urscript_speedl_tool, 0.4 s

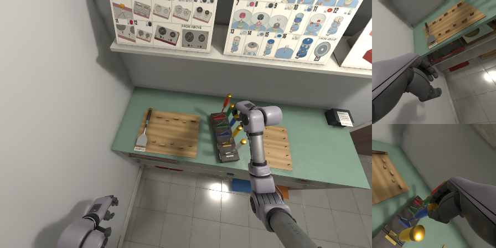R 267 666 368, 1 100 5, -30 -4 95, 16, tips 13 32 124, 22 62 125, 5 64 125, -12 42 56, -28 41 51. L -339 779 -64, 3 98 -21, 7 -21 -98, 26, tips 15 -26 124, 22 -68 126, 5 -68 126, -11 -40 66, -27 -38 59. Base. Camera 993, 0 90 44, 100 0 0

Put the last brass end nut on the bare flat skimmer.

speedl(in_tool([-0.001, 0.004, 0.001, 0.06, -0.09, 1.95]), a=5) # right
rq_move(251) # right
set_thumb([0.004, 0.001, -0.002]) # right
set_index([0.000, 0.000, 0.000]) # right
set_middle([0.000, 0.000, 0.000]) # right
set_ring([0.000, 0.000, 0.000]) # right
set_little([0.000, 0.000, 0.000]) # right
speedl(in_tool([0.000, 0.000, 0.000, 0.00, 0.00, 0.00]), a=5) # left
rq_move(184) # left
set_thumb([0.000, 0.000, 0.000]) # left
set_index([0.000, 0.000, 0.000]) # left
set_middle([0.000, 0.000, 0.000]) # left
set_ring([0.000, 0.000, 0.000]) # left
set_little([0.000, 0.000, 0.000]) # left
set_base([0.000, 0.000, 0.000])
